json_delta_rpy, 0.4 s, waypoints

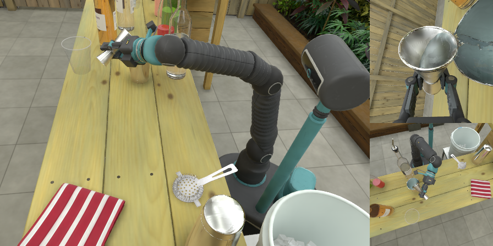R 567 367 1081, 93 -2 -36, -32 -48 -82, 26. Camera 29 889 1499, 31 -65 -69, -85 -52 10

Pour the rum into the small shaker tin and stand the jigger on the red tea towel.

{"arm": {"position": {"x": 2.5, "y": 0.5, "z": 15.0}, "rotation": {"roll": 14.5, "pitch": -3.2, "yaw": -3.2}, "grip": 0.00}}
